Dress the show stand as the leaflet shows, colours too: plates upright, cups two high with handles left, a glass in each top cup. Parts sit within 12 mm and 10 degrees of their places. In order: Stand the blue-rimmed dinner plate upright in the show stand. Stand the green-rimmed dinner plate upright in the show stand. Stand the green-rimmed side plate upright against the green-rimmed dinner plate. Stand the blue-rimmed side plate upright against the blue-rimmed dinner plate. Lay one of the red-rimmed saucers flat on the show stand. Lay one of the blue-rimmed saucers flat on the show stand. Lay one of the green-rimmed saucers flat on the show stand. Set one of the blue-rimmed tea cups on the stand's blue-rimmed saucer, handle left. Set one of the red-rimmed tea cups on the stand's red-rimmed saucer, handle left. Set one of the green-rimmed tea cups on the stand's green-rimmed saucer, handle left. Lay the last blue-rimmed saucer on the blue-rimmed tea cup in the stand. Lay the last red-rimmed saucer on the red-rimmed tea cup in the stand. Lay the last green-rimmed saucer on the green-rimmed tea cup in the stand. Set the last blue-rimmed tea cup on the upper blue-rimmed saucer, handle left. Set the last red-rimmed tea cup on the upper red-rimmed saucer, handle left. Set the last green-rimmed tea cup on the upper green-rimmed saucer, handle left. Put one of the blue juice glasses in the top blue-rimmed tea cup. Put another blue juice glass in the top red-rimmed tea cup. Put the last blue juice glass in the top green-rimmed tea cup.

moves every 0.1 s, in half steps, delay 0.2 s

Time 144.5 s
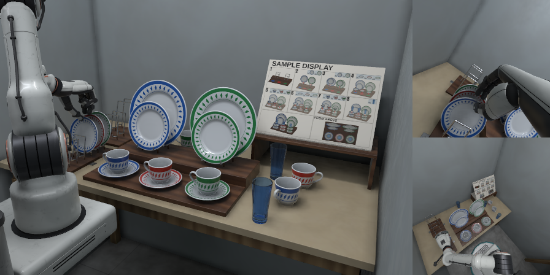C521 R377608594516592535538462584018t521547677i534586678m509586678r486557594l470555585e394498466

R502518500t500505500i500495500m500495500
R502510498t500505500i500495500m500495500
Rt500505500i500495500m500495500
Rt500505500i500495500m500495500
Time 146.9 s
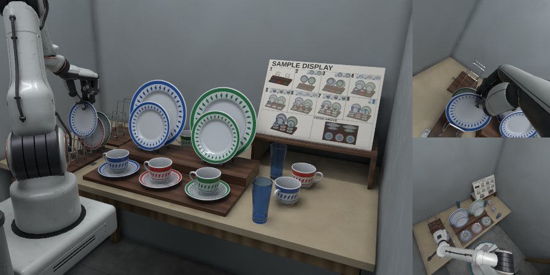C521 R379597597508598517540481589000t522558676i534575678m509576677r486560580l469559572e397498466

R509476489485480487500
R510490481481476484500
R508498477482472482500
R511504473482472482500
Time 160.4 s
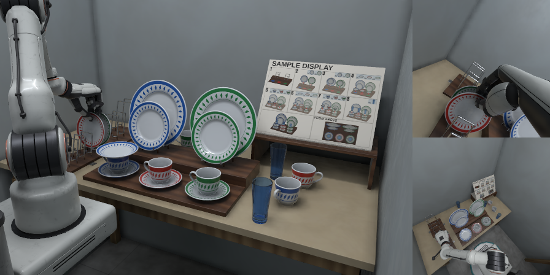C521 R382612604515594531539466585000t521558675i534576677m507576677r486560580l469559572e393501475

R505434511485500509500
R505426513491500505500
R513430507495502506500
R518442500497506508500
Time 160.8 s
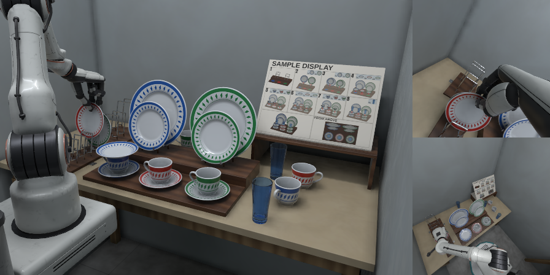C521 R382600606508598519541479589000t521558675i533576677m506576677r486561579l469559572e396500473

R527458489499514514500
R536476477496522520500
R545492466496526524500
R550498459495526526500
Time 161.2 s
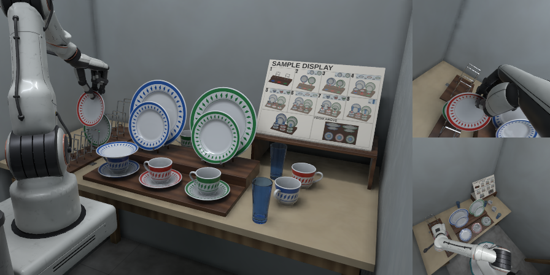C521 R386590605502599516549485586000t521558675i533576677m506576677r486561579l469559572e398499469

R553502453495528526500
R557506449495528526500
R557510447496528524500
R559512447494528524500
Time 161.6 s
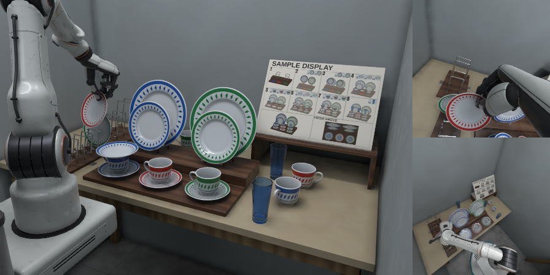C521 R396590597486598515568499574000t521558675i533576677m506576677r486561579l469559572e402496463

R560512446494528525500
R560514444494528525500
R560514442494528524500
R560516442494528524500
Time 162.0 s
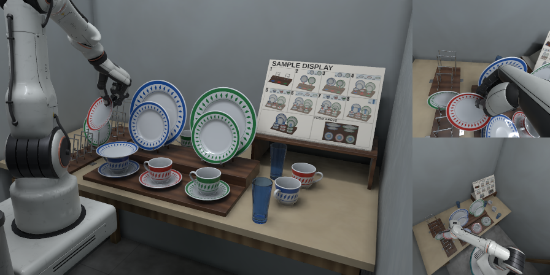C521 R408593586470594516580515558000t521558675i533576677m506576677r486561579l469559572e405495455

R560516442496528524500t503534485i496481492
R558516441496528524500
R558518441496528524500
R558520441494528524500
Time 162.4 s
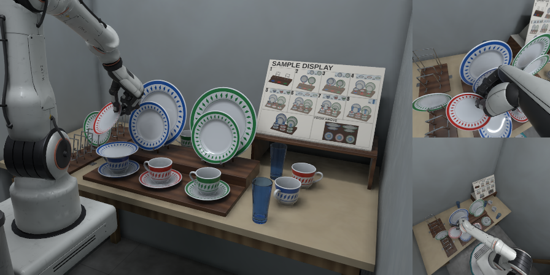C521 R420596574457588521586533539000t521558675i534575677m506576677r486561579l469559572e407494447

R558518441494528524500
R558518439496528524500
R556520439496528524500
R554522439496528524500
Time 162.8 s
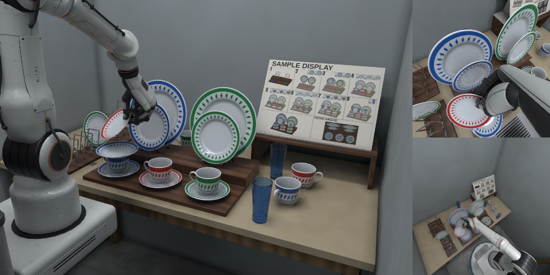C521 R432600562447579529585550520000t521557676i534574677m506576677r486561579l469559572e406494442

R556522439496528524500
R554522441496528524500
R554522439496528524500
R552524439496528524500
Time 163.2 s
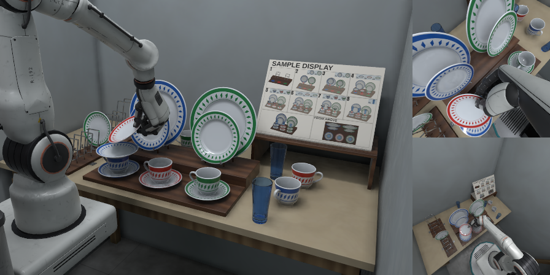C521 R444604549440569540576565501000t521557676i534574677m506576677r486561579l469559572e405494440

R552524439496528524500t503535483i494482491
R550526441498528524500
R548526442498530524500
R548528444498530524500
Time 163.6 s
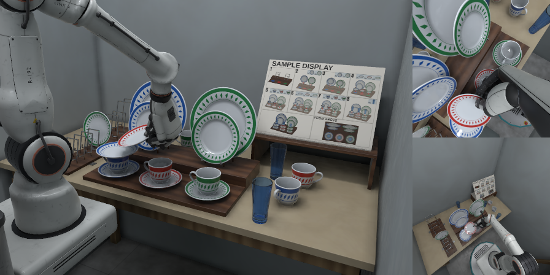C521 R455609537438559552561578485000t520557676i532575677m506576677r486561579l469559572e407494442

R543530446498528524500
R541530448498528524500
R535528455498526522500
R528524464498522520500
